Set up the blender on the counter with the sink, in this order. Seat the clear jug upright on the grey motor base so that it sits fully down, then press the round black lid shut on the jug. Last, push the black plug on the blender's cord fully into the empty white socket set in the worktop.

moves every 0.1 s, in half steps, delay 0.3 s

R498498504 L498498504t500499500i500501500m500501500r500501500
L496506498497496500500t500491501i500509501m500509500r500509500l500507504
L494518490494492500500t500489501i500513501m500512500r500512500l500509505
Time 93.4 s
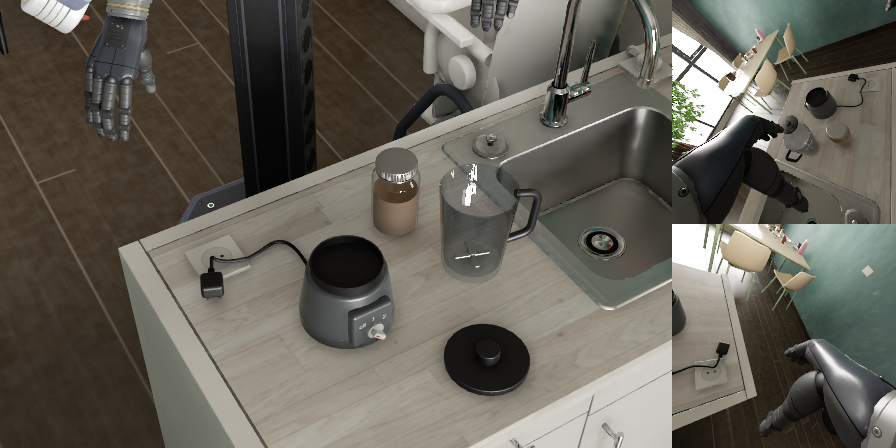C545 R419731544500600500474500404096t515488623i521606624m504606625r487607622l472604602e377724613 L550702572500600500526500597096t515512623i521394624m504394625r487393622l472396602e569710644

L492538478489484499500t500485501i500514501m500512500r500512500l500509504
R498500501 L487558466486476499500t500487500i500512500m500512500r500512500l501510504
L484570458483472499500t500487500i500512500m500512500r500512500l501508503
L482572455480470499500t500487500i500511500m500512500r500512500l500513502e466584498
L483574456479470497500t500489500i500510500m500512500r500512500l500513501e451598490
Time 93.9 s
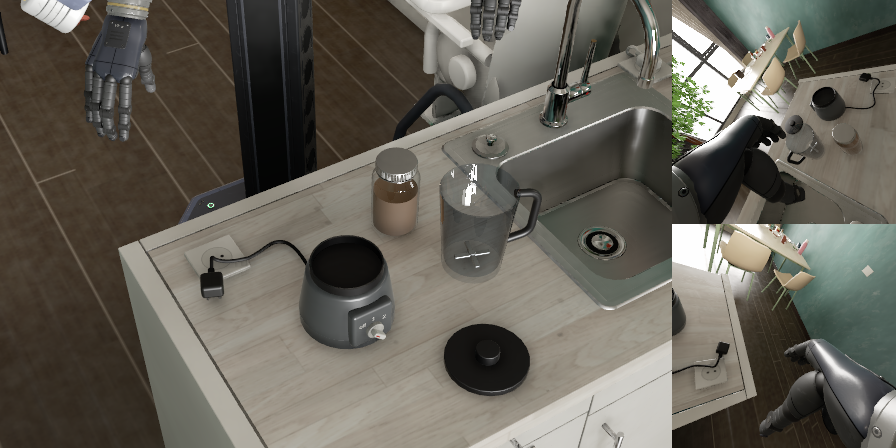C545 R419731545500600500474500404096t515488623i521606624m504606625r487607622l472604602e377724613 L549708567501600494517506598076t515498624i521409626m504406625r488406622l472405607e568715644

L482574455479470497500t500496500i500505500m500505500r500505500e436606482
L482574455480470499500t500498500i500503500m500505500r500505500l500502499e431596488
L483574456480470499500t500497500i500503500m500502500l500500499e433580500
L483574456479470497500t501481497i500511498m500506499e432570507
L484572458480470496500t500495499i500504499m500502499
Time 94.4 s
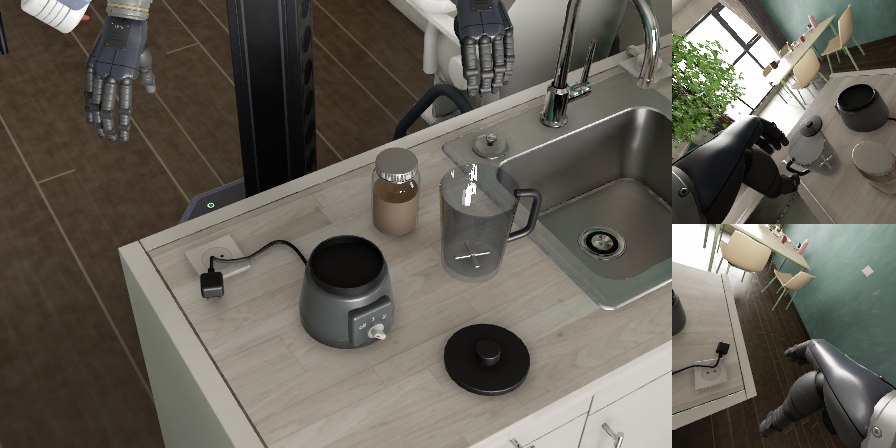C545 R419731544500600500474500404096t515488623i521606624m504606625r487607622l472604602e377724613 L545729554506597477490523597046t515484624i521423626m504422625r488422622l472422610e557738643

L485558465485474498500t500503500i500498500m499500500
L489542475487482498500m500498500
L494524487493490498500i500496501m500499501
L497510497
L500500503
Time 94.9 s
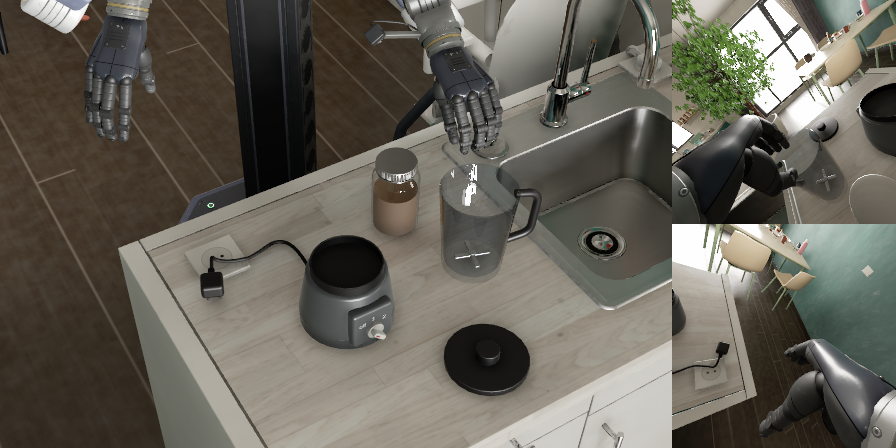C545 R419731544500600500474500404096t515488623i521606624m504606625r487607622l472604602e377724613 L542747542514592464467539586037t515478624i521427625m504425625r488424622l472422609e539757644

hold
hold
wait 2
L498496504
L500496506
hold
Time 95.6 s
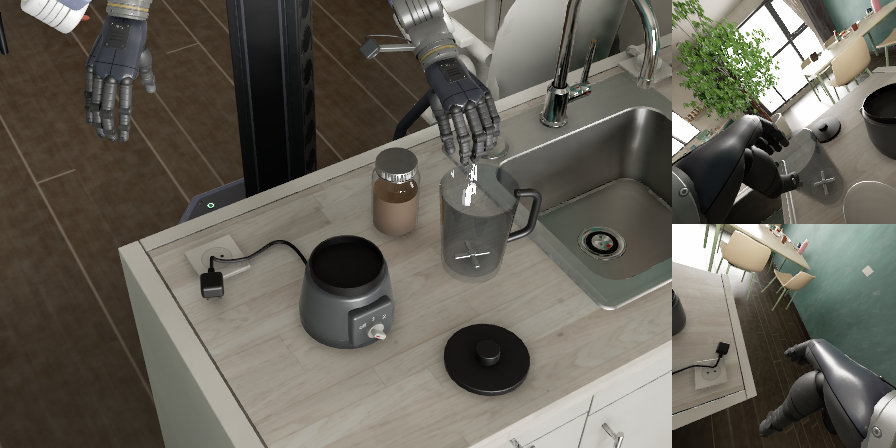C545 R419731544500600500474500404096t515488623i521606624m504606625r487607622l472604602e377724613 L541749540516591463464540584042t515482624i521425626m504425626r488424622l472422609e535759644

hold
L498500501
L498518501
L497538503
L498556504e461524529
L498566504i500501500m500501500r500502500l500503500e453526531
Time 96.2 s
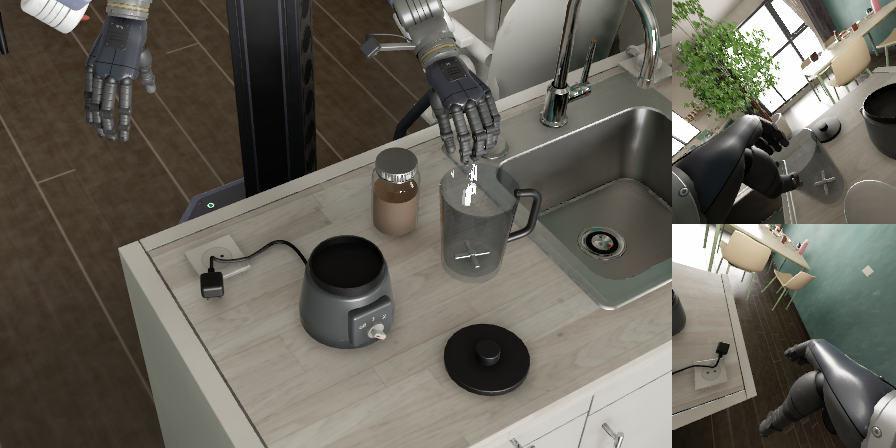C545 R419731544500600500474500404096t515488623i521606624m504606625r487607622l472604602e377724613 L541749540516591463464540584042t515482624i521425626m504425626r488424622l472422609e535759644

L498560504t500492499i500505499m500503499e446526523
L497546503t500498500i500502500m500502500r500502500e447522512
L498524501t500489498i500506499m500503499
Lt500502500i500499500m500500501
Lt500502501
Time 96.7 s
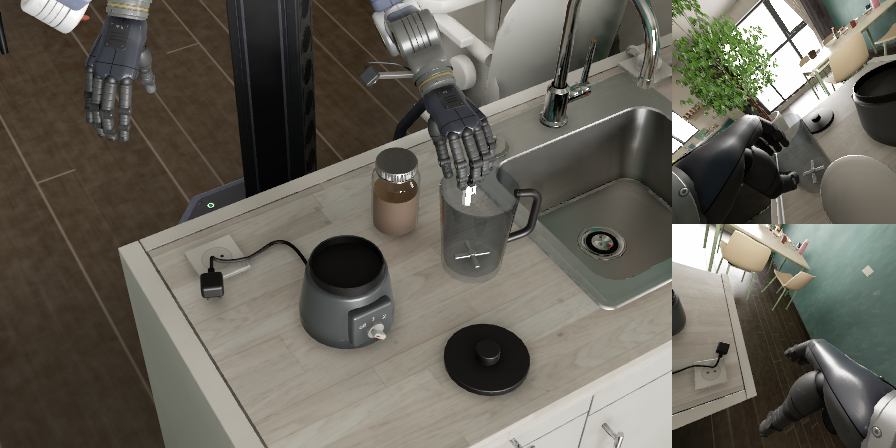C545 R419731544500600500474500404096t515488623i521606624m504606625r487607622l472604602e377724613 L541764541516592463464540584039t515480624i521426625m504426625r488426622l472424609e524766651

Lt500500501i500502500m500503500r500504500l500505500
Lm500506500r500505500l500506500
Lt500496500i500504500r500505500l500500501
Lt500496500i500503500m500505500r500505500l500498500
Li500503500m500506499r500505500
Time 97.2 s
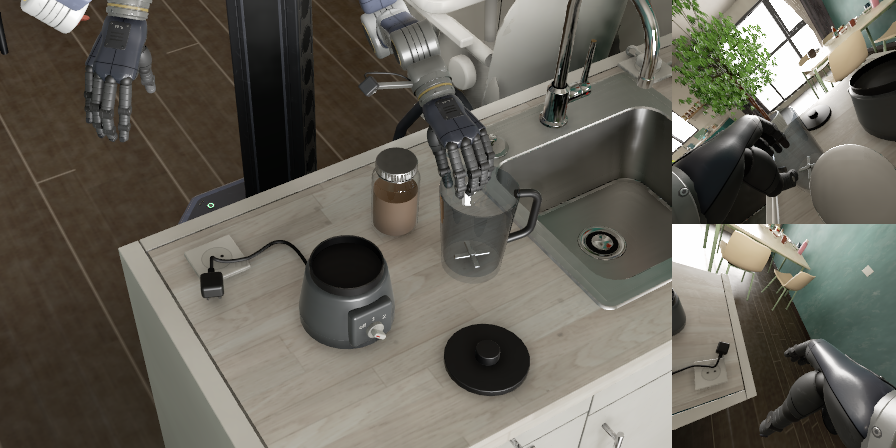C545 R419731544500600500474500404096t515488623i521606624m504606625r487607622l472604602e377724613 L541767540516591463464540584035t515478624i521428625m504428626r488427622l473425609e520767651

Lt500497500i500504500m500506499r500505500
Lt500496500m500505500r500505500
Li500503500m500504500r500505500
Lt500497500i500504500m500504500r500505500
Lt499497500m500505500r500505500
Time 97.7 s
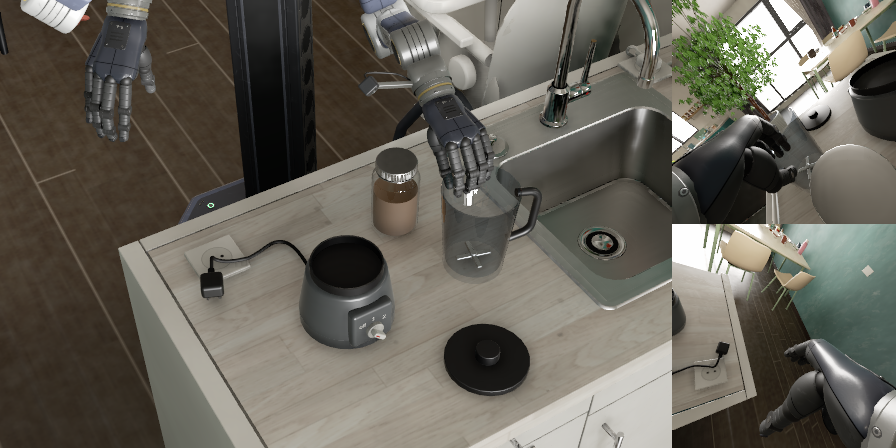C545 R419731544500600500474500404096t515488623i521606624m504606625r487607622l472604602e377724613 L541767540516592463465540584021t515472624i521434625m504437625r488435622l473426609e520767651

Lt499496500i500504500m500505500r500505500
Li500504500m500505500r500501500
Lt500496500i500504500m500505500
Lt500496500i500504500m500504500
Lt500496500i500504500m500499500
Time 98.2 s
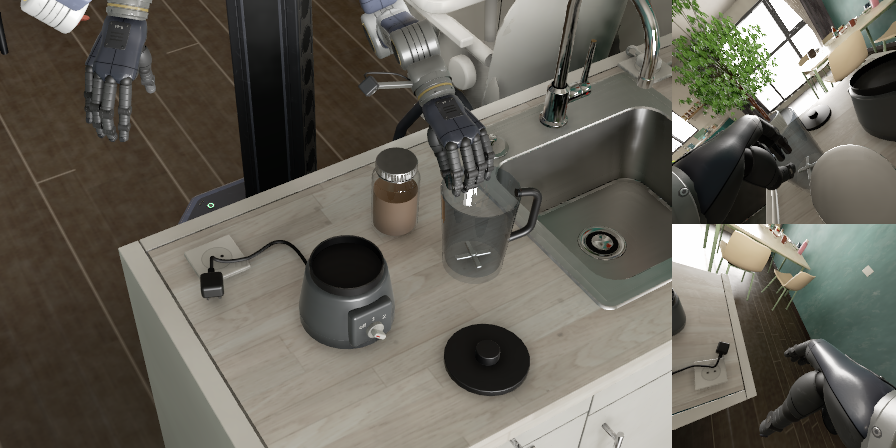C545 R419731544500600500474500404096t515488623i521606624m504606625r487607622l472604602e377724613 L541767540516592463465540584010t515467624i521440625m504444625r488442622l473425609e520767651

Lt500496500i500504500m500499499
Lt501492497i500504498m500504498r500502499l500501500
Lt503475488i499514494m501510496r500504498l500502500
Lt506460475i498523488m501514493r501506497l500503500
Lt507457471i498525486m501514492r501506498l500504500
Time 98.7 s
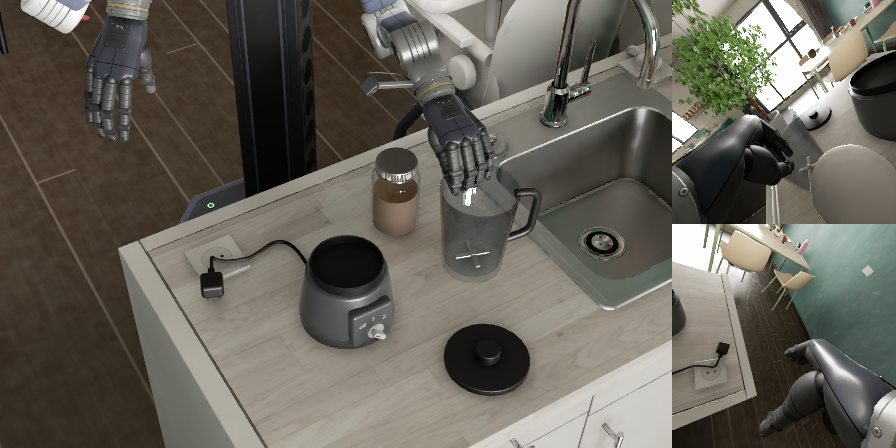C545 R419731544500600500474500404096t515488623i521606624m504606625r487607622l472604602e377724613 L541767540516591463464540584002t515462625i521444626m504446625r488442622l472425609e520767651

Lt506458472m502515492
Lt506459473i498526486l500503500
Ll500503500
Lr500505498
Ll500503500
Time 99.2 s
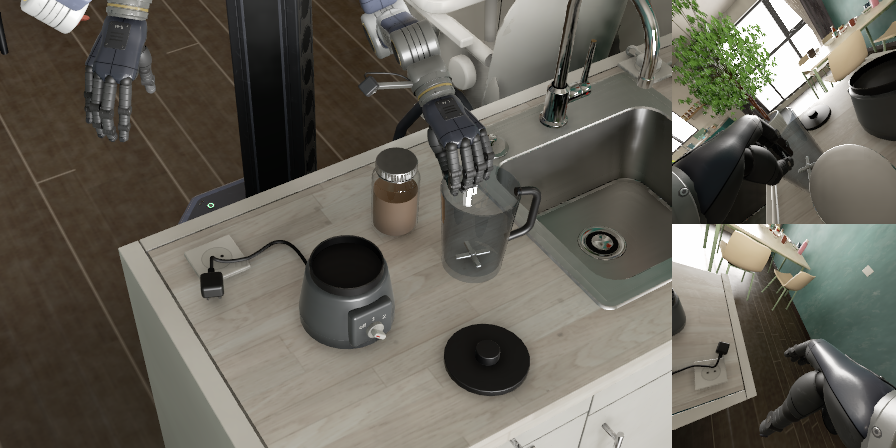C545 R419731544500600500474500404096t515488623i521606624m504606625r487607622l472604602e377724613 L541767540516592463465540584000t516458623i521445625m504448625r488444621l472429609e520767651

L498496504
L498484504
L500470503t505459473l500502500
L500460503
L500460503
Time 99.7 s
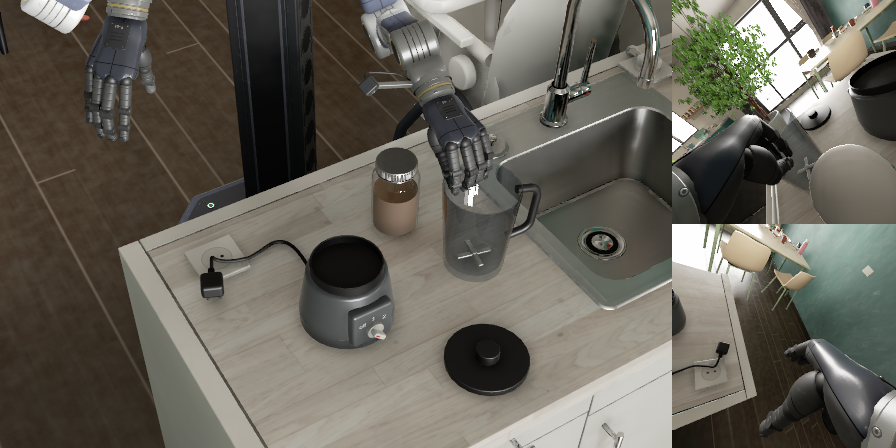C545 R419731544500600500474500404096t515488623i521606624m504606625r487607622l472604602e377724613 L541767541516592463464540584000t516459623i520445625m502449625r487446621l472433609e520767651

L497472503m503514492l501502500
hold
L498494504
hold
L498494504496500498500
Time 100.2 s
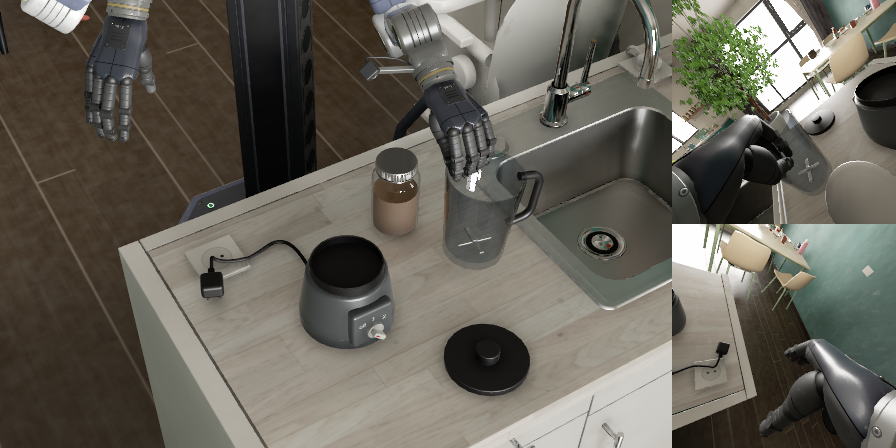C545 R419731544500600500474500404096t515488623i521606624m504606625r487607622l472604602e377724613 L541760541516592463464540585000t516459623i520445625m504450625r488446621l472435609e525765648

L497484503496504498500t503460473i499527485r500503499l499502500
L494470500496512498500
L492452497496522498500
L488438495496530498500e560468490
L485430495493532498500r501503499l501503500e566460487
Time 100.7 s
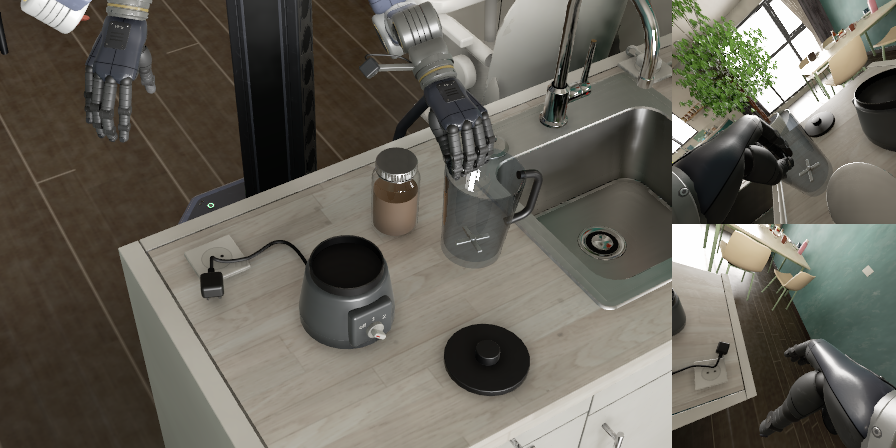C545 R419731544500600500474500404096t515488623i521606624m504606625r487607622l472604602e377724613 L541758540515591462466541585000t517459623i520445625m505450625r487446621l472436609e525765648

L485430495493534498500
L482434492493534498500
L478438490493534501500
L471448485493536501500
L467458481493536498500t502460474l500502499
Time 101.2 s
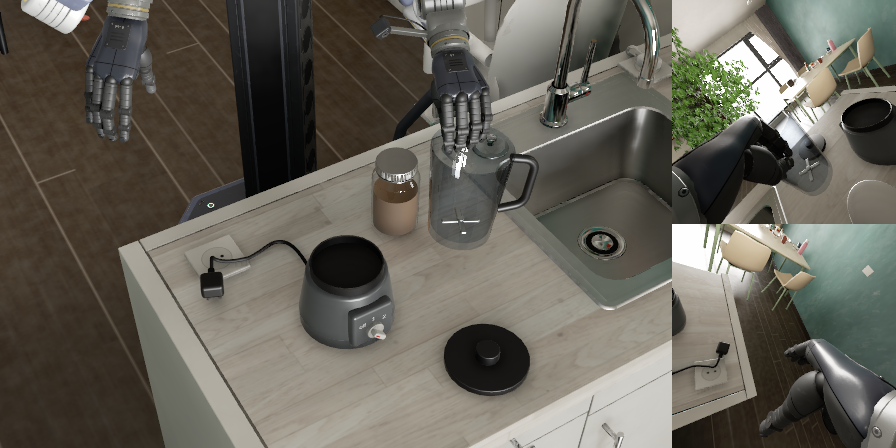C545 R419731544500600500474500404096t515488623i521606624m504606625r487607622l472604602e377724613 L537742538504590456492544589000t517459623i520445625m505450625r488447621l473437609e540756646

L463468479493534498500
L459474477493534501500
L454482474493534501500
L448490471493534501500
L445498468493534501500e500484460
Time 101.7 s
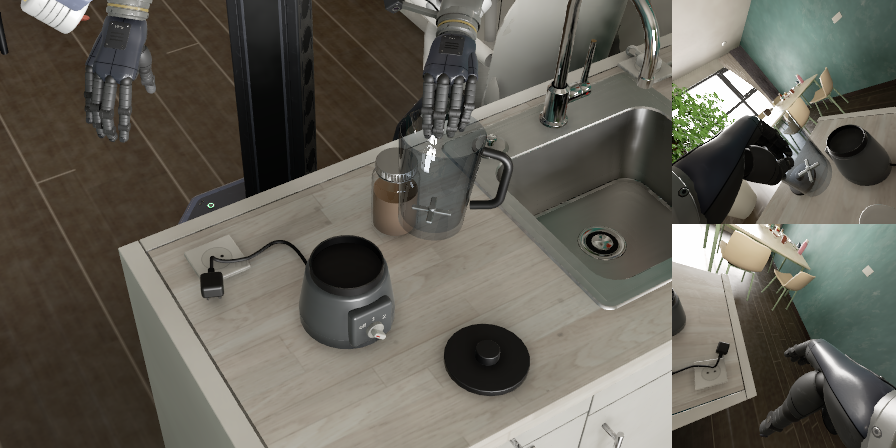C545 R419731544500600500474500404096t515488623i521606624m504606625r487607622l472604602e377724613 L528731532489588453521548585000t517459623i520445625m505450625r488447621l473438609e550747639

L444502466492534499500e496484456
L444504466492534499500e490486453
L445504468493532501500t501460474l500501500
L458500476494524500500
R498498504 L471498485494516500500
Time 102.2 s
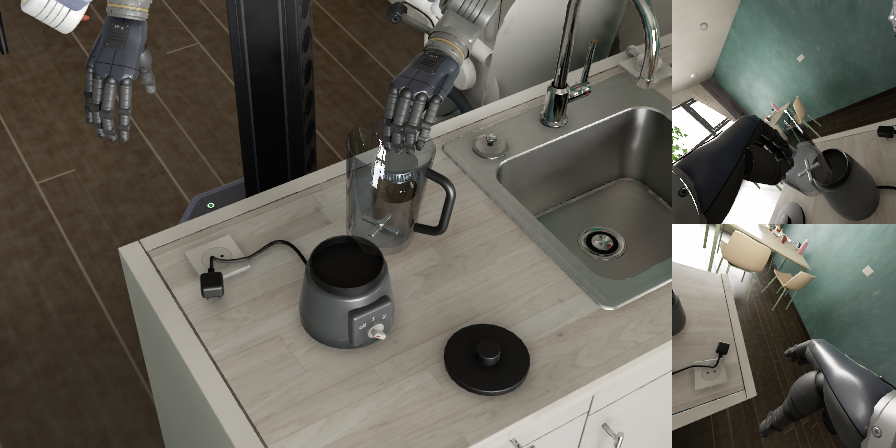C545 R419731544500600500474500404096t515488623i521606624m504606625r487607622l472604602e377724613 L514731522474585455547552571000t517459623i520445625m505450625r488447621l473438609e551742629

L486496496
hold
L500496506498500501500
hold
Lt500460475r500502500
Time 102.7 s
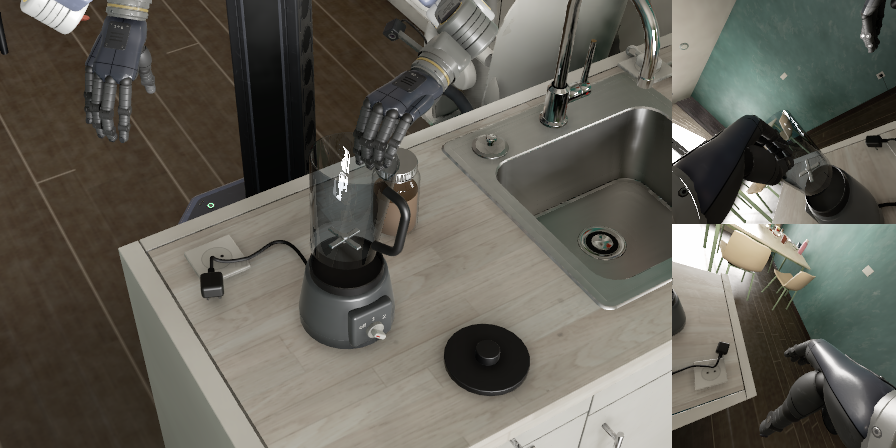C545 R419731544500600500474500404096t515488623i521606624m504606625r487607622l472604602e377724613 L506732517467584458558554561000t517459623i520445625m505450625r488447621l473437609e548739620

hold
hold
Lr500503499
L497496505
hold
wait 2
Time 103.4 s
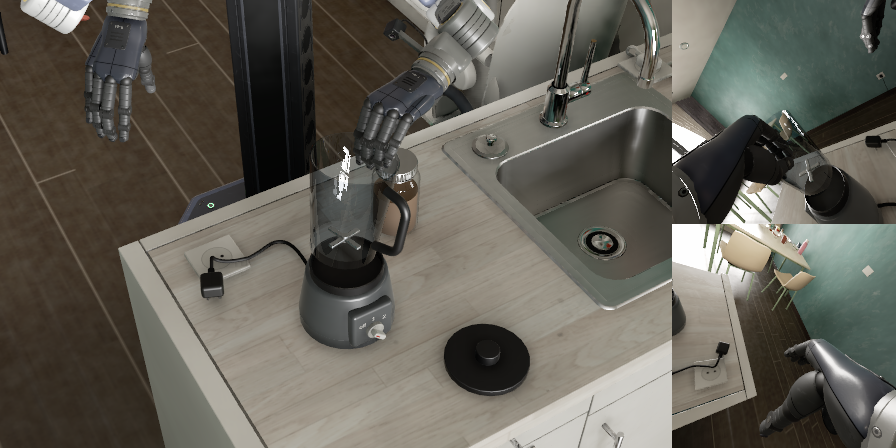C545 R419731544500600500474500404096t515488623i521606624m504606625r487607622l472604602e377724613 L506732517466584458558554561000t516459623i520445625m505450625r487447621l473437609e548739620

L498506501500500500500
L498518501500500497500t499460475m500514491r501504499
L497528503500500497500
L497528503
L498520504
L501510507
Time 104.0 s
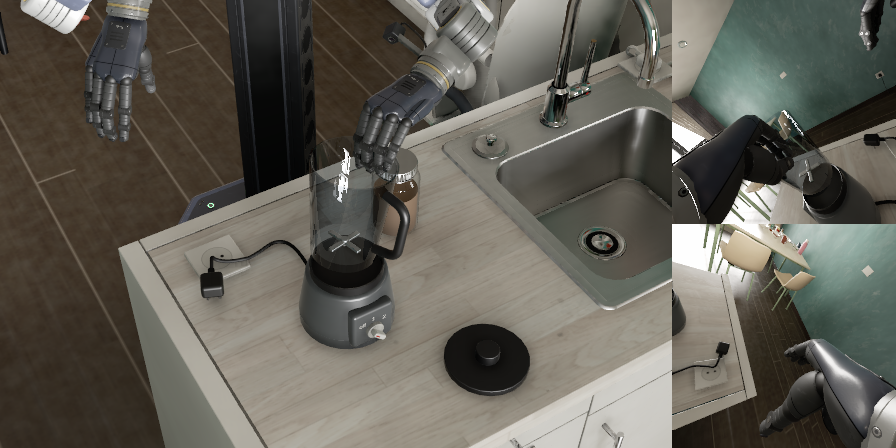C545 R419731544500600500474500404096t515488623i521606624m504606625r487607622l472604602e377724613 L505734517467585459558553562000t516459623i520445625m505450625r487447621l473437609e547740620

L504506510
L505504512
L500500506500500497500
L493498498503500495500
L489500494508500493500e510476481
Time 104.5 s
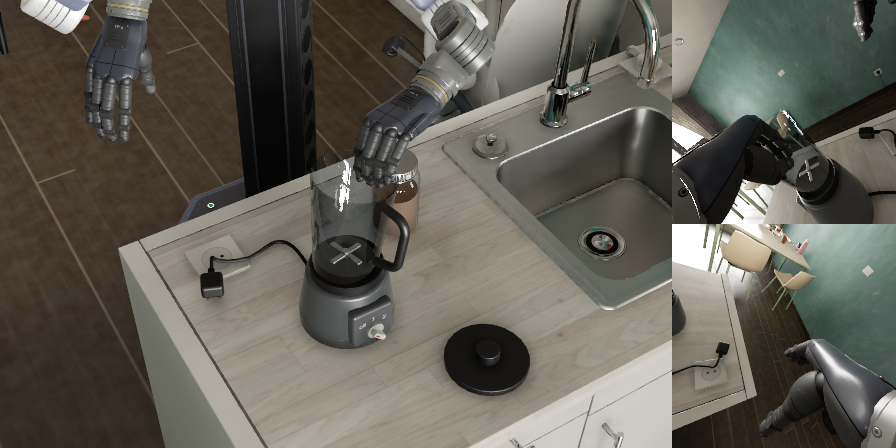C545 R419731544500600500474500404096t515488623i521606624m504606625r487607622l472604602e377724613 L506740517468585459558552562000t516459623i520445625m505450625r488448622l473437609e546743622

L488500492508500493500
L489500491506500492500
L489498494505500493500
L492500497503500495500t498461475r501505498
hold
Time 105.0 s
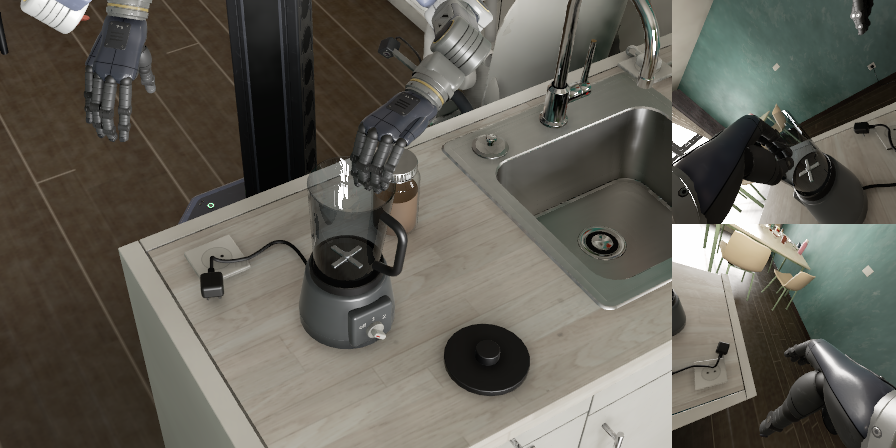C545 R419731544500600500474500404096t515488623i521606624m504606625r487607622l472604602e377724613 L505742517471589463561546565000t516459623i520445625m505450625r488448622l473437609e547740620

hold
L500500503498500501500
hold
L498502504500500500500t498469484i499521490m500511494r500503499
Lt498489496i500507497m500504498r500501500l500501500
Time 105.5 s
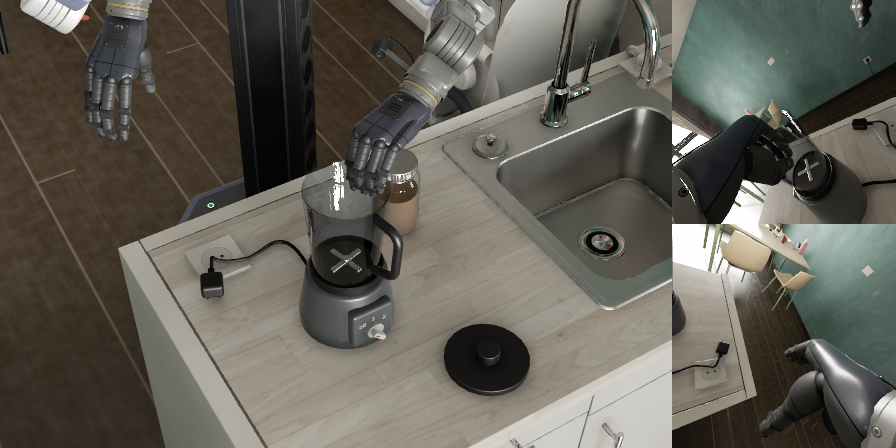C545 R419731544500600500474500404096t515488623i521606624m504606625r487607622l472604602e377724613 L503742515476591467563541566000t516459623i520445625m505450625r488448622l473437609e548737617

Lt500501500i500499500m500499500r500499500l500499500
Lt500502500i499498500m499498500r500498500l500497500
Lt499503500i500497500m500497500r500497500l500496500
Lt499504500i500497500m500496500r500496500l500496500
Lt499513500i500488499m500485499r500489500l499489500
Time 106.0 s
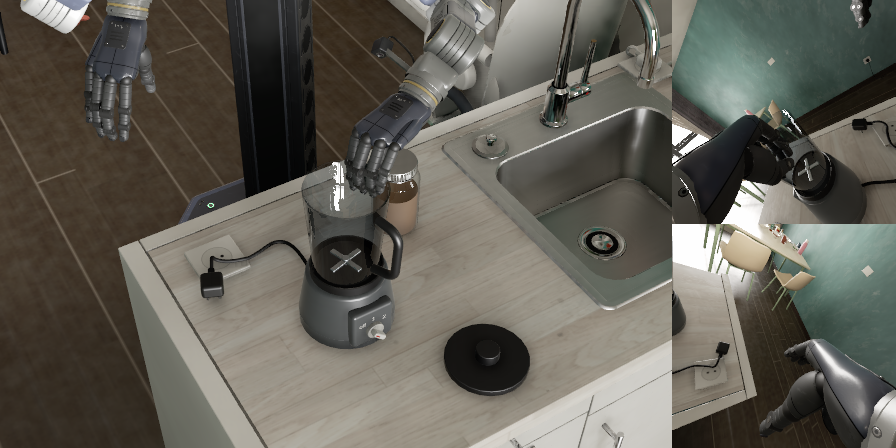C545 R419731545500600500474500404096t515488623i521606624m504606625r487607622l472604602e377724613 L504742515476591467563541566000t517460624i521443625m506449625r488447622l473437609e548737617

Lt499511501i500488500m499486500r500491499l499492500
Li500493500m499490500r500490499l500497500
Li501500500r500495500l500503500
Lm499500500l500504500
Lm499500500
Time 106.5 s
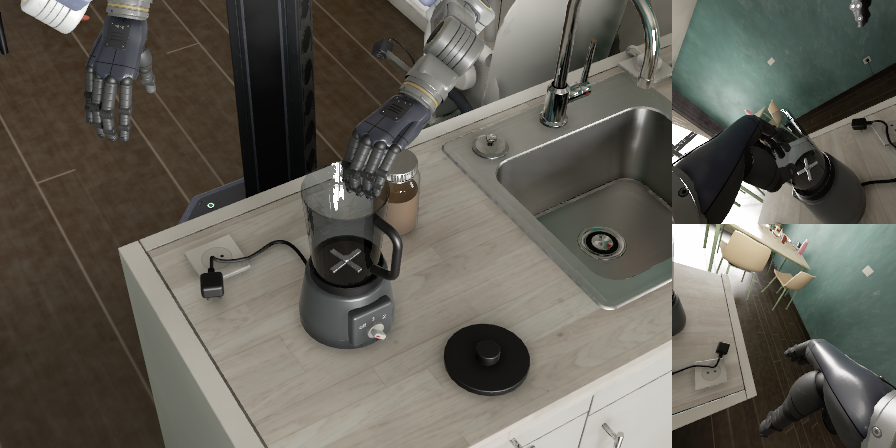C545 R419731544500600500474500404096t515488623i521606624m504606625r487607622l472604602e377724613 L504743515475591467563541566022t516471624i520432625m506436625r488437622l472426609e548737617

hold
hold
L498480501t500509500i500492500m500491500r500491500l500492500
L498458501t500512500i500489500m500488500r500488500l500488500
L497430503l500490500
L501414502501498502500e516450476
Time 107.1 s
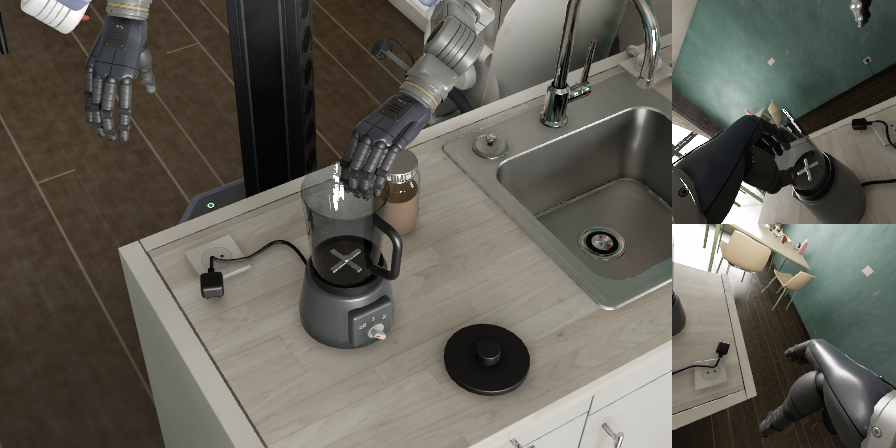C545 R419731544500600500474500404096t515488623i521606624m504606625r487607622l472604602e377724613 L504743515475591467563541566026t515474624i521432625m504433625r488432622l472430609e548737617

L515424490504488502500
L530448477507478505500
L547474462508472506500
L557490453508468506500
L548500461507468505500
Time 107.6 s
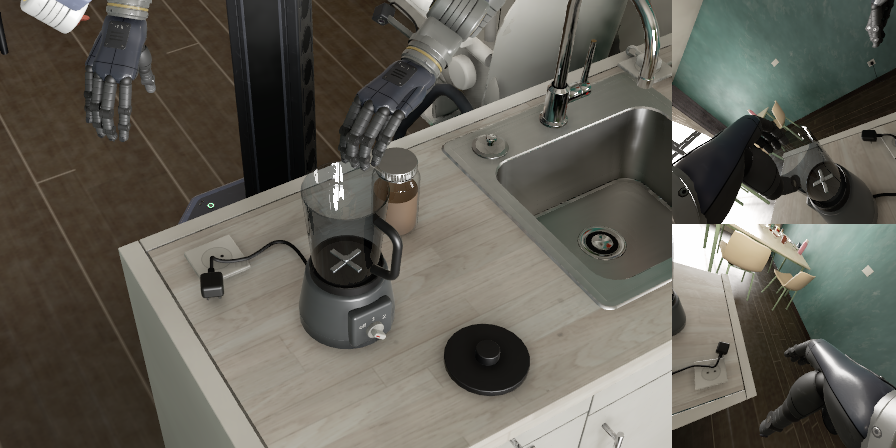C545 R419731544500600500474500404096t515488623i521606624m504606625r487607622l472604602e377724613 L505726514476591467560540569049t515485624i521421625m504421625r488420622l472418609e551727612

L536504471508468503500e503480492
L530506477510468505500
L533508474508466506500
L536512471508466506500
L540516467510466505500
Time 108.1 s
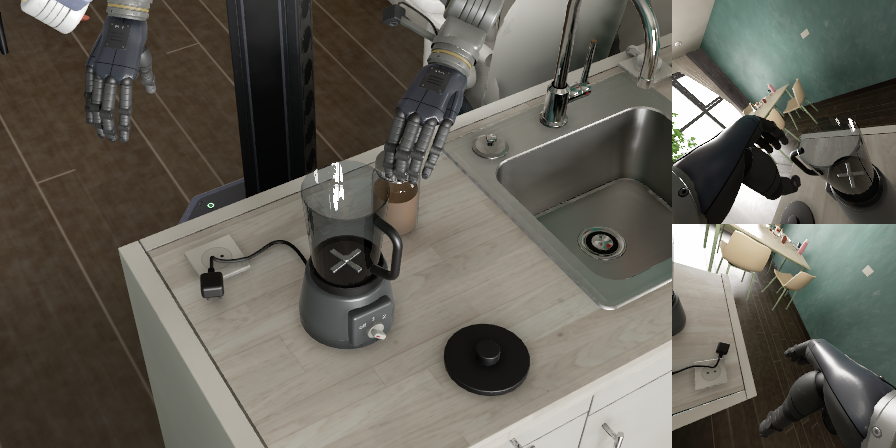C545 R419731544500600500474500404096t515488623i521606624m504606625r487607622l472604602e377724613 L518723503480593469536537586050t515486624i521421625m504421625r488420622l472418609e552721609

L542516466510466505500
L543516465510466505500
L542516466510468505500
L542516466508468506500e482472470
L543516465507466505500
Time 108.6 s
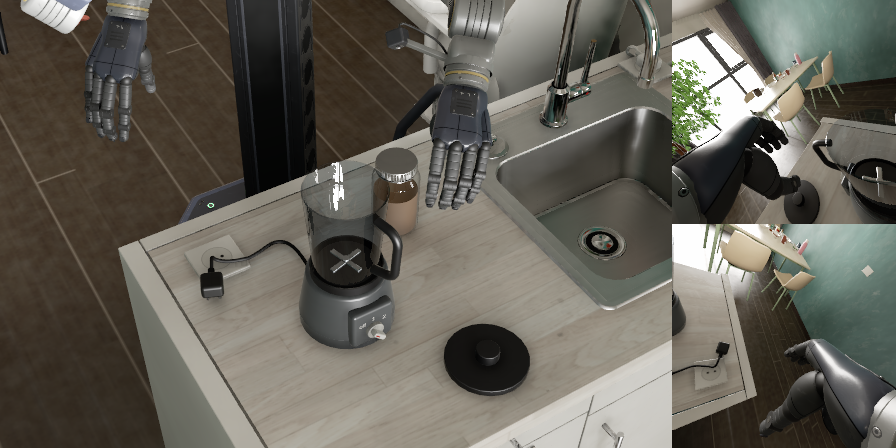C545 R419731544500600500474500404096t515488623i521606624m504606625r487607622l472604602e377724613 L529727494484595472504529595050t515486624i521421625m504421625r488420622l472418609e550717605

L543516465508466503500
L542516466510466505500
L540514467510468505500
L531510475505476503500
L519506486503484500500
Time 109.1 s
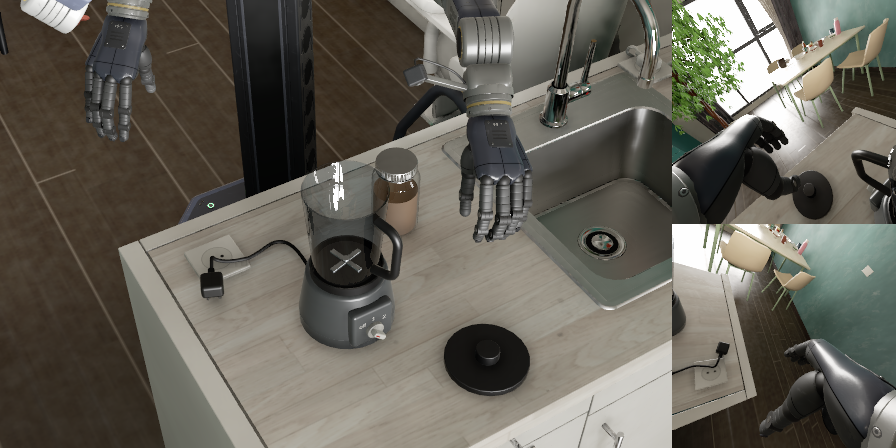C545 R419731544500600500474500404096t515488623i521606624m504606625r487607622l472604602e377724613 L541733484487596476473520594050t515486624i521421625m504421625r488420622l472418609e545710597

L507502496501492502500
L501498502500496500500
L498496504
hold
hold
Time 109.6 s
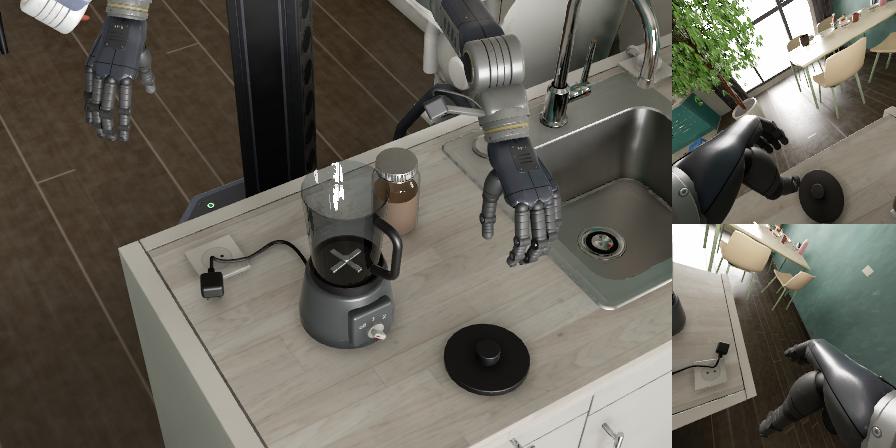C545 R419731544500600500474500404096t515488623i521606624m504606625r487607622l472604602e377724613 L549736477487597479454513588050t515486624i521421625m504421625r488420622l472418609e536704589

R497506503e502506499 L498504504e495502497
R497516503e502518499 L498514504e495514497
R500528503e502530499 L498526504e495528497
R500538503e502538499 L498538504e495538497
R500548503e501546502 L497546503e495544497
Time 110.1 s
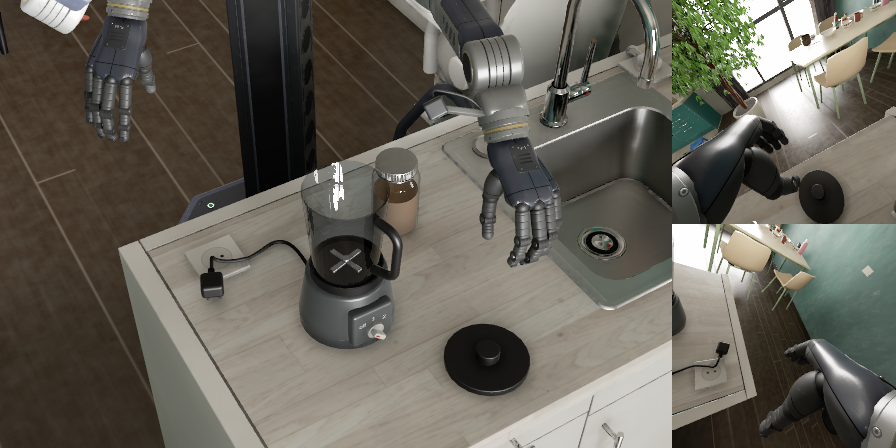C545 R419731544500600500474500404096t515488623i521606624m504606625r487607622l472604602e377725613 L549736477488597478454514588050t515486624i521421625m504421625r488420622l472418609e536704589

R497552503e500550503 L498552504e495548497
R497546503e498546501 L497546505e495546497
R498544504e500542500 L497542505e495542497
R498538504e502540499 L497536505e495538497
R498538504e502540499 L498536504e493538495
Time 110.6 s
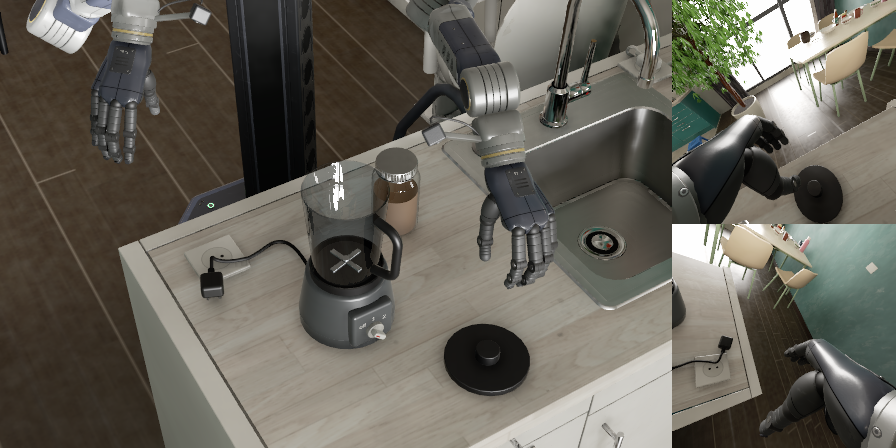C545 R419743544500600500474500404096t515488623i521606624m504606625r487607622l472604602e377736613 L549748477488597478454514588050t515486624i521421625m504421625r488420622l472418609e536715590

R500538503e502540499 L498538504e493540495
R500540503e502540499 L497540503e493540495
R498540501e502540499 L498538504e495540497
R498538501e502540499 L498536504e495538497
R497538503e502540499 L498538504e495538497
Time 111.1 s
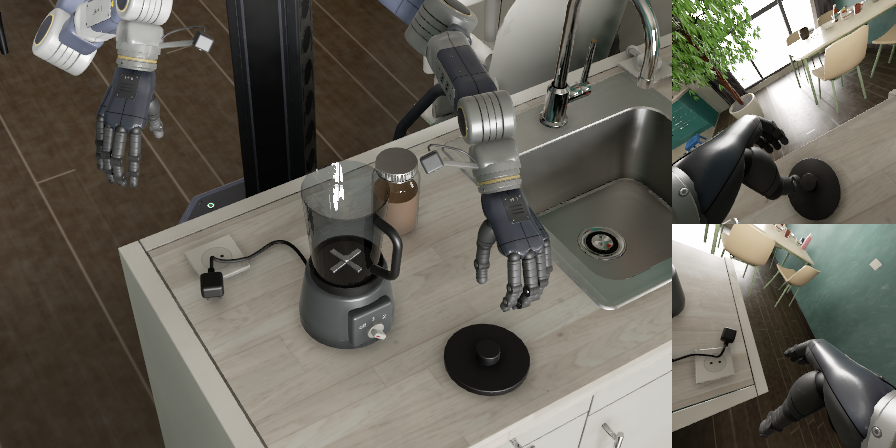C545 R419755545500600500474500404096t515488623i521606624m504606625r487607622l472604602e377748613 L549759477488597478454514588050t515486624i521421625m504421625r488420622l472418609e536727590

R498538504e500540500 L498538504e495540497
R498540504e500540500 L498536504e495540497
R500540503e502540499 L498538504e495538497
R498534501e502538499 L498534504e495536497
R498524501e502530496 L498522504e493530495
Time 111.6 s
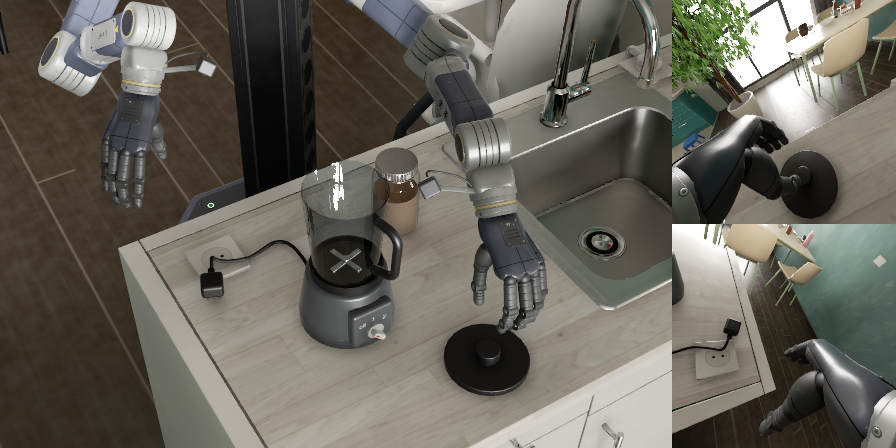C545 R419766544500600500474500404096t515488623i521606624m504606625r487607622l472604602e377759613 L549771477488597478454514588050t515486624i521421625m504421625r488420622l472418609e536738590

R498512504 L498508504
R498502504
hold
L498500504
hold
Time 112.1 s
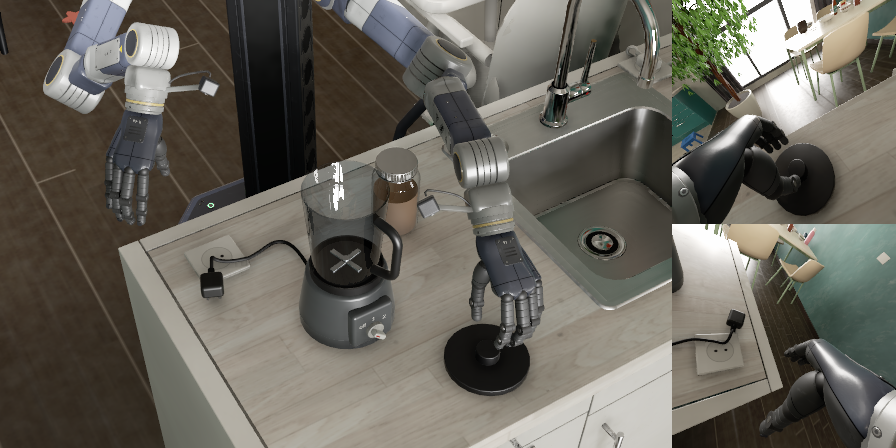C545 R419774544500600500474500404096t515488623i521606624m504606625r487607622l472604602e377767613 L549779477488597478454514588050t515486624i521421625m504421625r488420622l472418609e536747589

L497500503
L497508503
L498520504
L500534503
L500544503t500498500m500501500r500501500l500501500
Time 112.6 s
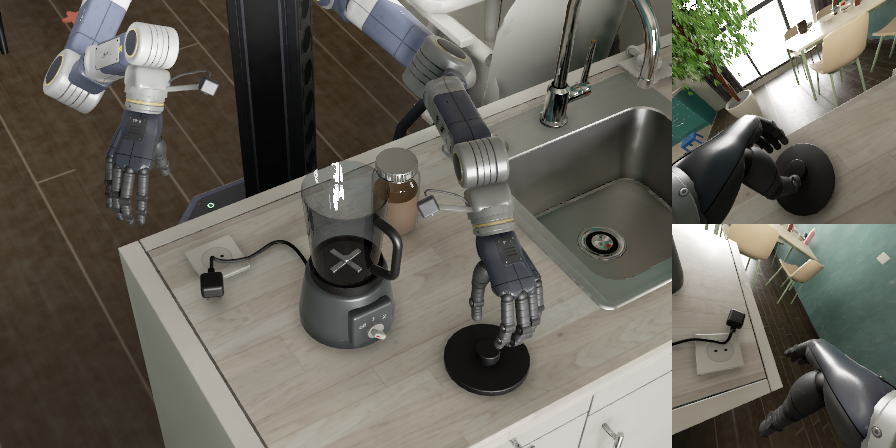C545 R419774544500600500474500404096t515488623i521606624m504606625r487607622l472604602e377767613 L549779477488597478454514588050t515486624i521421625m504421625r488420622l472418609e536746589

L498546501t500495500i500501500r500502500l500502500
L498538501t500489499i499504500m500502500
L498522504t500496500i500502501m500501500
L498506504t500502500i500501500m500501500
Lt500506500
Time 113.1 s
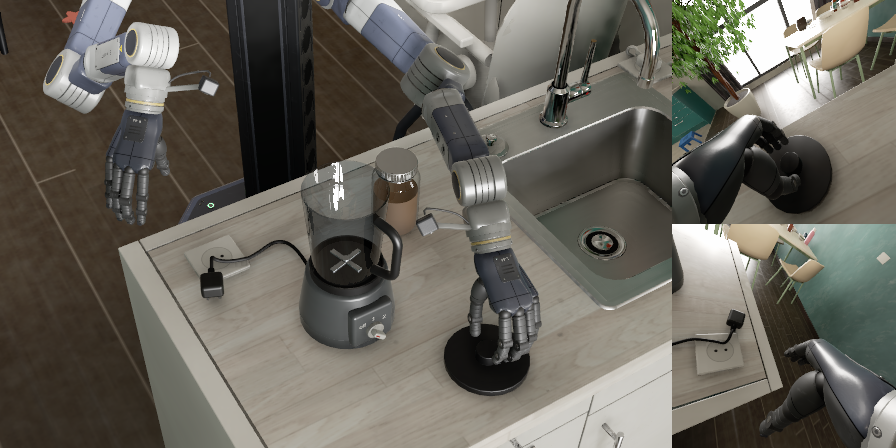C545 R419774544500600500474500404096t515488623i521606624m504606625r487607622l472604602e377767613 L549788477488597478454514588048t515484624i521421625m504422625r488421622l472419609e535751590

Lt499504501i500501500m500501500r500501500l500501500
Lt499498500i500505500m500505500r500505500l500505500
Ll500505500
Lt499497500i500505500m500505500r500506500l500505500
Lt499497500i500505500m500505500r500506500l500505500
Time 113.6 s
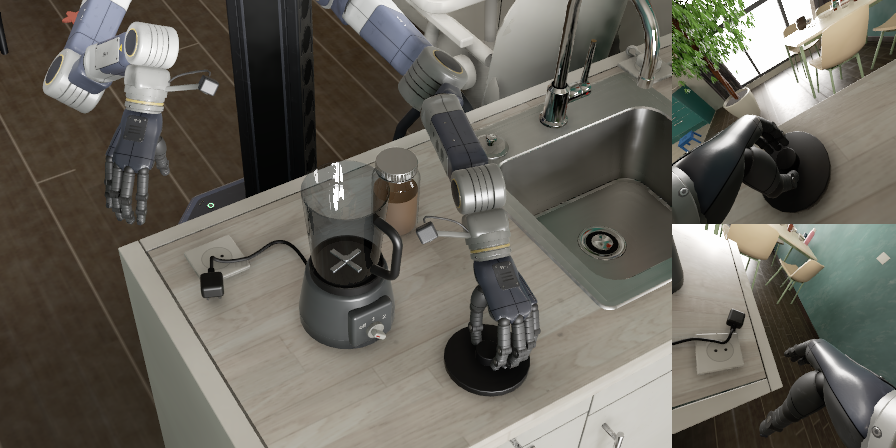C545 R419774545500600500474500404096t515488623i521606624m504606625r487607622l472604602e377767613 L549791477488597478454514588041t516480624i521424625m504423625r488422622l472420609e535752590

Li500505500m500505500r500506500l500505500
Lt500496500i500499500m500505500r500506500l500505500
Lt500496500i500499500m500499500r500506500l500505500
Lt500497499i500503499m500501499l500505500
Lt500491498i500508499m500503499
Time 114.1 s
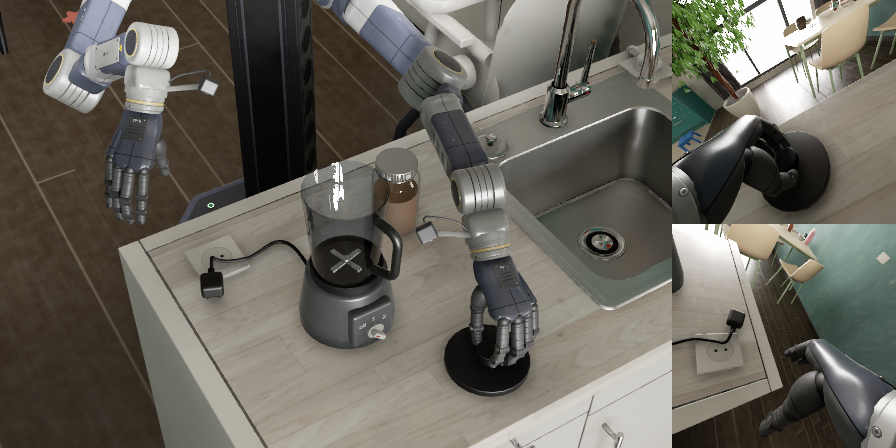C545 R419774545500600500474500404096t515488623i521606624m504606625r487607622l472604602e377767613 L549791477488597478454514588033t515477624i521430626m504430625r488431622l472429609e535752589

Lt501486496i499511498m500507498
L498502504t501484496
Li499510497
hold
Lm501506498
Li500510498
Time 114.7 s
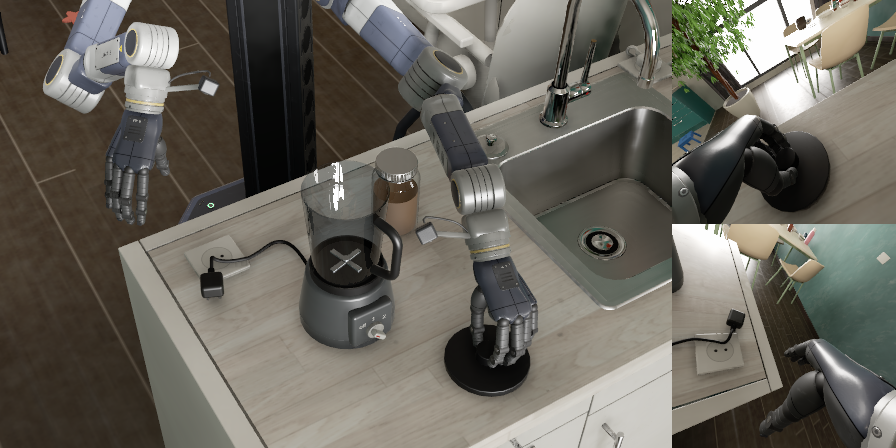C545 R419774545500600500474500404096t515488623i521606624m504606625r487607622l472604602e377767613 L549791477488597478454514588029t515475624i521431626m504431625r488437622l472435609e535752590

R500496503 L498498504
R500486503e502488499 L498488504e497486497
R498474501e502474499 L498474504e497472497
R498462501e500462500 L498458504e497460497
R498454504e502456499 L498450504e495454497
R498444504e502450496 L498442504e496450495
R500450503e503454497 L498448504e496454495
R498458501e502458499 L498454504e495458497
